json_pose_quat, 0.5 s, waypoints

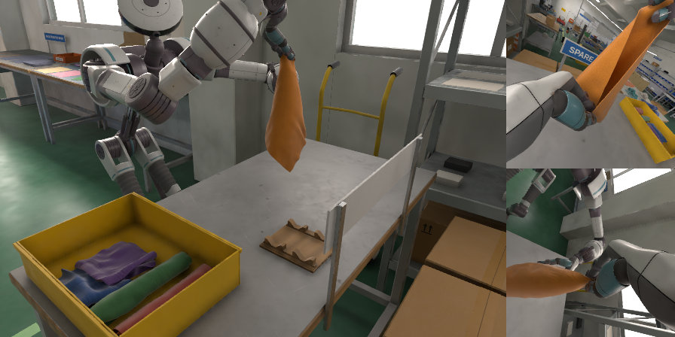R 750 65 1302, 30 53 -79, -87 49 0, 0, tips 20 49 153, 32 60 154, 6 60 153. L 699 86 1067, 0 -88 -47, -100 -1 1, 0, tips 20 -46 153, 31 -61 154, 6 -59 154. Base. Camera 1429 -954 1465, -57 71 -42, 78 63 1
{"right": {"position": [0.750, 0.065, 1.302], "rotation": [0.281, -0.476, 0.818, 0.162], "gripper": 0.000, "thumb": [0.020, 0.049, 0.153], "index": [0.032, 0.060, 0.154], "middle": [0.006, 0.060, 0.153]}, "left": {"position": [0.699, 0.086, 1.067], "rotation": [0.364, 0.611, -0.602, 0.363], "gripper": 0.000, "thumb": [0.020, -0.046, 0.153], "index": [0.031, -0.061, 0.154], "middle": [0.006, -0.059, 0.154]}, "base": [0.000, 0.000, 0.000]}

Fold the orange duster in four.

{"right": {"position": [0.749, 0.064, 1.303], "thumb": [0.025, 0.077, 0.141], "index": [0.029, 0.042, 0.145], "middle": [0.007, 0.053, 0.149]}, "left": {"position": [0.702, 0.088, 1.067], "thumb": [0.025, -0.077, 0.141], "index": [0.028, -0.041, 0.145], "middle": [0.007, -0.051, 0.149]}}
